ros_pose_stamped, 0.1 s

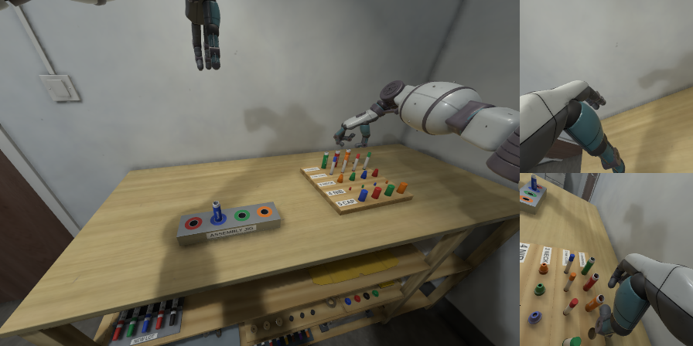R 770 -723 950, -1 0 -100, 70 71 -1, 25, tips 24 26 133, 25 90 135, 9 55 93. L 819 -144 1276, 0 0 -100, -100 0 0, 119, tips 22 14 152, 30 -130 154, 6 -130 154. Base. Camera 257 -37 1261, 78 -35 -52, -41 -91 0
right_pose: {position: {x: 0.7698, y: -0.7234, z: 0.9499}, orientation: {x: -0.380, y: -0.925, z: 0.002, w: 0.003}}
right_gripper: {position: 0.0254}
right_thumb: {thumb_x: 0.0242, thumb_y: 0.0263, thumb_z: 0.1332}
right_index: {index_x: 0.0248, index_y: 0.0895, index_z: 0.1351}
right_middle: {middle_x: 0.0088, middle_y: 0.0546, middle_z: 0.0930}
left_pose: {position: {x: 0.8187, y: -0.1440, z: 1.2759}, orientation: {x: 0.707, y: -0.707, z: 0.000, w: 0.000}}
left_gripper: {position: 0.1190}
left_thumb: {thumb_x: 0.0215, thumb_y: 0.0135, thumb_z: 0.1519}
left_index: {index_x: 0.0299, index_y: -0.1296, index_z: 0.1536}
left_middle: {middle_x: 0.0058, middle_y: -0.1302, middle_z: 0.1545}
base: {forward: 0.0000, left: 0.0000, turn_left: 0.000}

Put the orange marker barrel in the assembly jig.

right_pose: {position: {x: 0.7689, y: -0.7230, z: 0.9480}, orientation: {x: -0.380, y: -0.925, z: 0.002, w: 0.003}}
right_gripper: {position: 0.0216}
right_thumb: {thumb_x: 0.0242, thumb_y: 0.0303, thumb_z: 0.1332}
right_index: {index_x: 0.0248, index_y: 0.0865, index_z: 0.1351}
right_middle: {middle_x: 0.0088, middle_y: 0.0547, middle_z: 0.0930}
left_pose: {position: {x: 0.8187, y: -0.1439, z: 1.2759}, orientation: {x: 0.707, y: -0.707, z: 0.000, w: 0.000}}
base: {forward: 0.0001, left: 0.0000, turn_left: 0.000}
